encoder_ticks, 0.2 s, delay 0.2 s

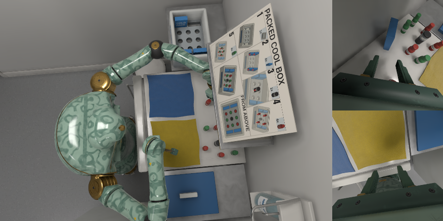R joints 141 31 -86 122 -92 113 -124, 377 -89 152, 0 0 -100, 0 -100 0, 50. L joints 115 35 -89 71 -90 68 -41, 729 137 90, 37 -55 -75, -82 -58 1, 46. Torso joints 154. Base. Camera 423 -138 1277, 1 21 -98, 100 -5 0
3651,2400,1071,3442,1002,3329,642,50,3357,2443,1038,2852,1025,2820,1587,46,154,0,0,2048

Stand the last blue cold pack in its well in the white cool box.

3651,2400,1071,3442,1002,3329,642,50,3346,2354,1049,2716,1054,2846,1483,46,154,0,0,2048
